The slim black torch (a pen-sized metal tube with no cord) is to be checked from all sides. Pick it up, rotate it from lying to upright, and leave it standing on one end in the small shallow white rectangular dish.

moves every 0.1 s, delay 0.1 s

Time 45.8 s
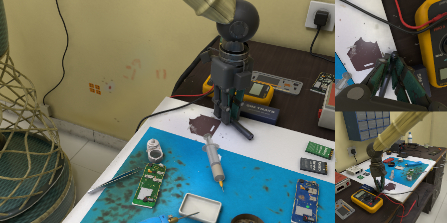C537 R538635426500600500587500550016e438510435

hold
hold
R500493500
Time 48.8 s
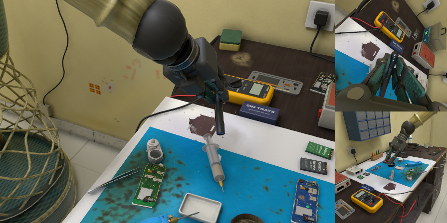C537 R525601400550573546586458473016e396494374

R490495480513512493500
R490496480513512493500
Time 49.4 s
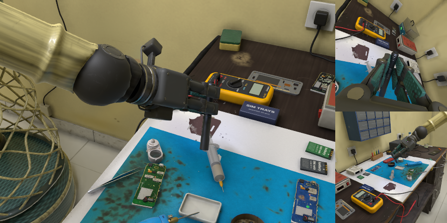C537 R519599386573550547567460438016e373512347

R490500479514512493500
R490500480513511493500
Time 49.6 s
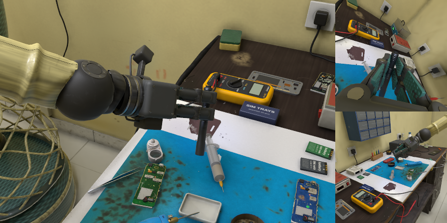C537 R517598382580541544559462428016e364522339

R491500482511510493500
R493501486509508494500
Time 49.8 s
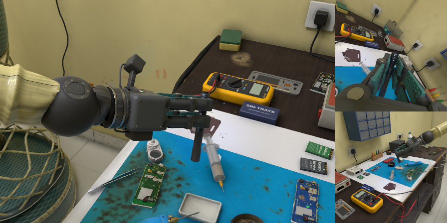C537 R515598377585533540550468420016e356535332

R494502488508507495500
R495502491507507496500
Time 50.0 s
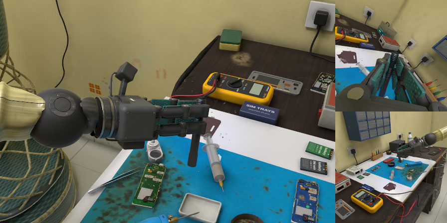C537 R513599374589526537544472415016e350547328

R495502492506506496500
R496502492505505497500
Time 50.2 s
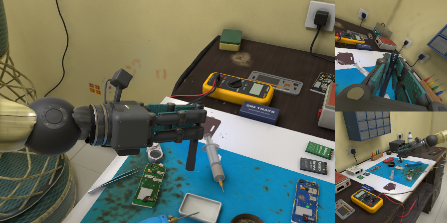C537 R512599371592522533538475411016e345557326

R497502492505505497500
R496502493505505497500
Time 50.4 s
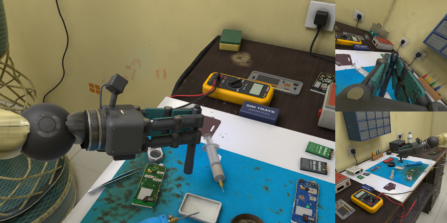C537 R511600369593519530534478409016e342565325

R496503492505505496500
R496503493506505496500
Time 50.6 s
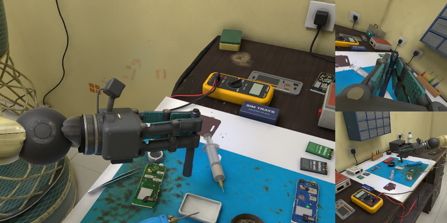C537 R510600367595516527530481407016e339573325

R497504493506505497500
R497504493505505497500e491537505
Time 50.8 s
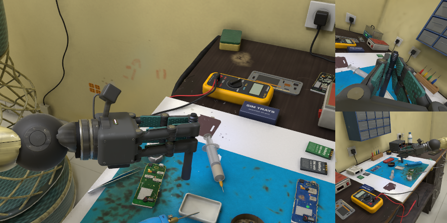C537 R509601366596513525526484405016e337582326

R497504493505505496500e492536506
R497505493506506496500
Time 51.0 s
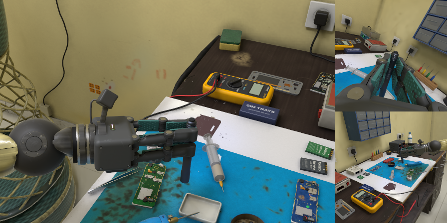C537 R509602364597510521523488403016e335590326

R497506494506506496500
R497507494506506496500
